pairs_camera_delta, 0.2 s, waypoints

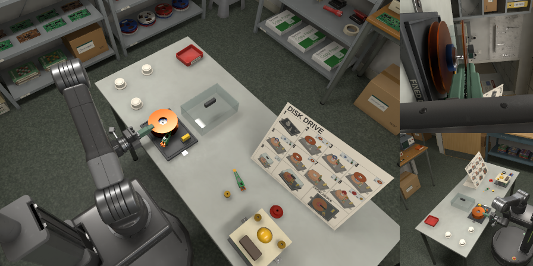R -212 -24 1227, 79 -52 32, 0 -53 -85, 1. Base. Camera 1100, 1 -53 -85

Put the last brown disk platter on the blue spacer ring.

position x=+0 y=+7 z=+14 rotation rx=+0.0 ry=-0.1 rz=-0.2 grip=-1 | base forward=+0 left=+0 turn_left=+0.0
